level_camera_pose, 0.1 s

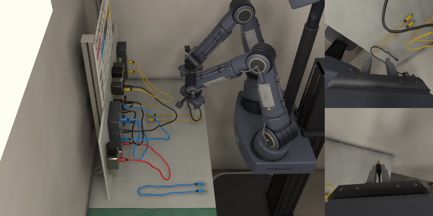R 137 1312 1570, -5 80 59, 94 -16 29, 13. L 140 1288 1315, 5 92 38, -67 -25 70, 39. Base. Camera 1466, 0 71 71, 100 0 0
R534828643495580559594484529013 L535822579505592538433475570039 B500500500

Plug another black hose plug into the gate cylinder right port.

R529814638483579559589487544000 L534825582507591542429476566039
